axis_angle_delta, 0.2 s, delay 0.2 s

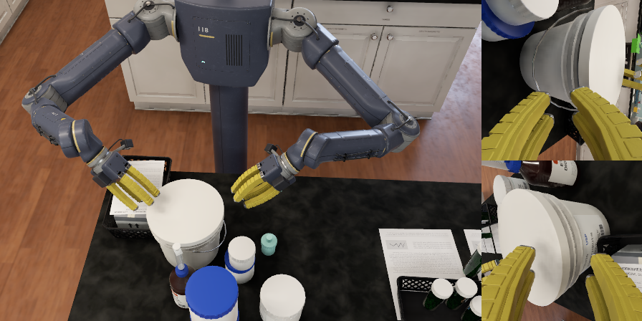R 657 -111 193, 19 67 -72, -19 -69 -70, 61. L 598 133 174, 33 -73 -61, 19 -58 79, 22. Camera 1308 242 1188, -64 -10 -77, -15 99 0

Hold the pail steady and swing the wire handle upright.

right position: 0.6 2.5 -2.2; rotation: 0.92 0.28 -0.28 0.9; gripper: 6.0
left position: -0.1 -1.1 -6.0; rotation: -0.96 -0.07 0.27 17.9; gripper: 2.1
